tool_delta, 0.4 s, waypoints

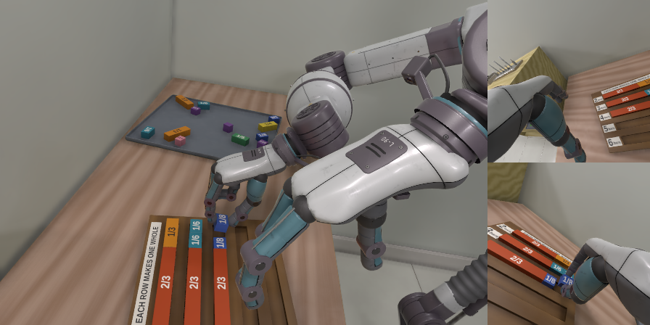R 18 475 577, -21 98 -3, -97 -21 -9, 9, tips 22 36 153, 24 77 155, 9 55 80. L 110 281 274, 0 100 0, 95 0 32, 119, tips 22 14 152, 30 -130 154, 6 -130 154. Base. Camera 543, 7 51 86, 99 -13 0

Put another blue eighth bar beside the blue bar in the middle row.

R502499503499499501498t500501500i500499499m500499505 L500501500 B500500500
